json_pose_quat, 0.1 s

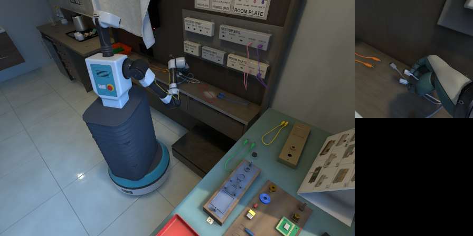R 549 -280 805, 20 40 -89, 95 -30 8, 29, tips 15 24 124, 24 69 126, 6 69 125, -10 40 66, -22 39 59. Base. Camera -867 -733 1643, 69 25 -68, 28 -96 -7
{"arm": {"position": [0.549, -0.280, 0.805], "rotation": [0.104, -0.780, -0.581, -0.207], "gripper": 0.029, "thumb": [0.015, 0.024, 0.124], "index": [0.024, 0.069, 0.126], "middle": [0.006, 0.069, 0.125], "ring": [-0.010, 0.040, 0.066], "little": [-0.022, 0.039, 0.059]}, "base": [0.000, 0.000, 0.000]}

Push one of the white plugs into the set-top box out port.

{"arm": {"position": [0.553, -0.274, 0.787], "rotation": [0.112, -0.774, -0.586, -0.214], "thumb": [0.015, 0.024, 0.125], "middle": [0.006, 0.069, 0.126], "little": [-0.021, 0.039, 0.059]}}
